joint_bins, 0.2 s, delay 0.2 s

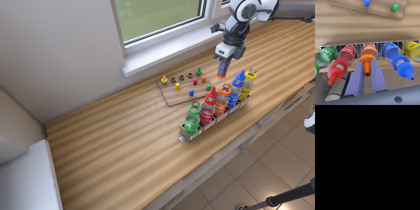R joints 71 102 -74 132 -71 93 -132, 581 -14 266, 1 0 -100, 26 -97 0, 13. Torso joints 689. Base. Camera 248 426 661, 59 -28 -76, -47 -88 -4

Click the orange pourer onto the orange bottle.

128 128 128 129 128 128 128 1 128 128 128 128
